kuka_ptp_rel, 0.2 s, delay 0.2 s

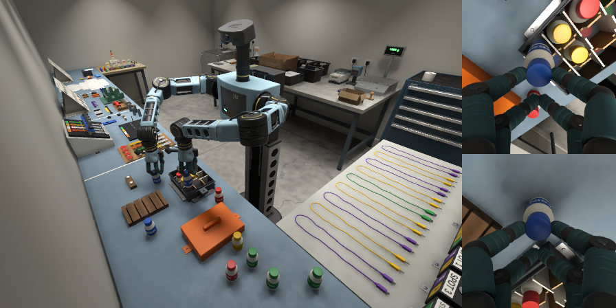R joints 96 27 -117 84 -81 67 9, 519 -125 83, 0 1 -100, -71 -71 0, 23, tips 19 -20 130, 19 19 131, -19 4 131, -19 -6 131. L joints 103 31 -107 106 -82 77 -63, 433 82 164, -1 0 -100, -71 -71 0, 23, tips 19 19 130, 19 -20 131, -19 -5 130, -19 6 130. Torso joints 715. Base. Camera 723 778 768, -49 -65 -57, -79 62 -3

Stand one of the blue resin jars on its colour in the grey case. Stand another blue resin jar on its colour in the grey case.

R: GRIP(8.3)
L: PTP_REL {A1 -2.12, A2 -0.50, A3 -1.30, A4 -0.67, A5 -2.21, A6 -1.91, A7 0.31}
L: GRIP(8.3)
